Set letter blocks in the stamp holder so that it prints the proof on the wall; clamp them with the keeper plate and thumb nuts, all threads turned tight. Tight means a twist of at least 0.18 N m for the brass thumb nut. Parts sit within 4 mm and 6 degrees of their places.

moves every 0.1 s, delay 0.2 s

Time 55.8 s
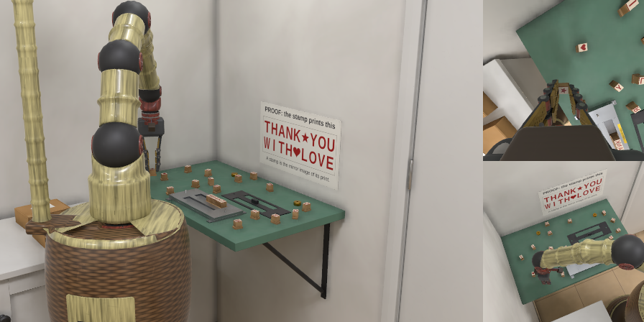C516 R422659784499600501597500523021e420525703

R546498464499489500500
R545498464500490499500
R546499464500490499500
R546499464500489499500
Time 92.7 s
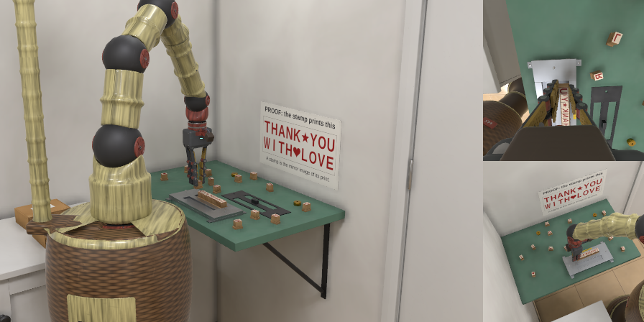C516 R463662757500600500581500559021e440517688

R501512498
R501509498
R501506498
R501504499
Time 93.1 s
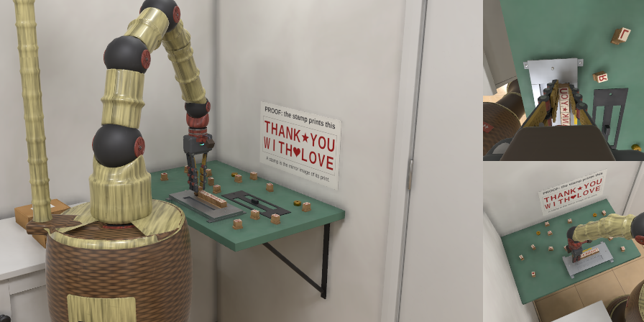C516 R464668756500600500581500559021e441520690

hold
R500501499
hold
hold
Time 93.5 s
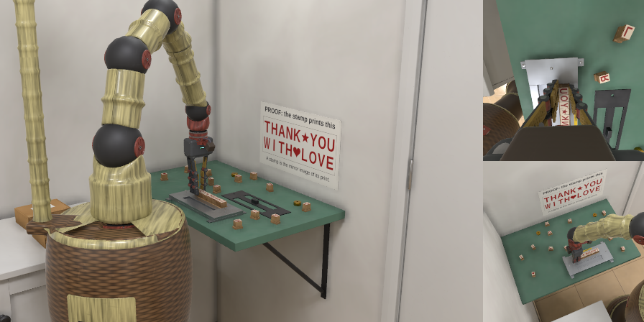C516 R464670756500600500581500559021e442521692

R500499499500500500513
hold
hold
hold
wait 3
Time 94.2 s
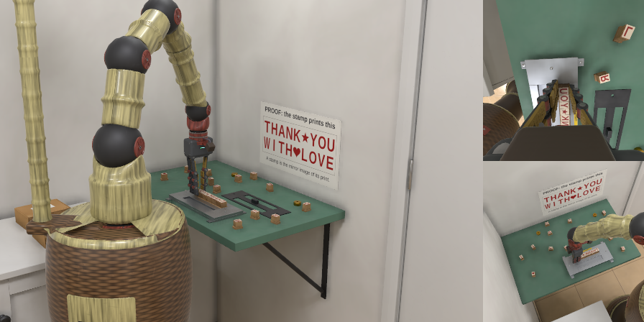C516 R464670756500600500581500559026e442521692

hold
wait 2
R500489499
R500480498
R504477491
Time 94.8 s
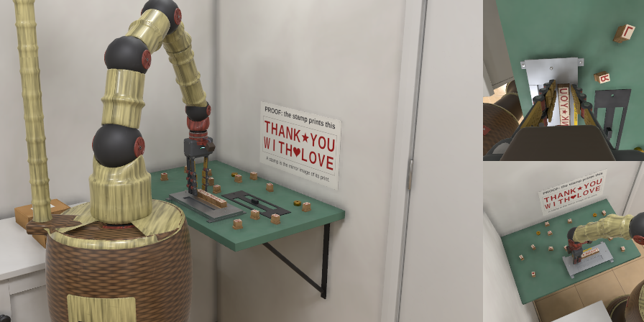C516 R464670756500600500581500559034e442521692

R509483480500502500500
R517489466500504500500
R523494455500505500500
R527497447499505500500
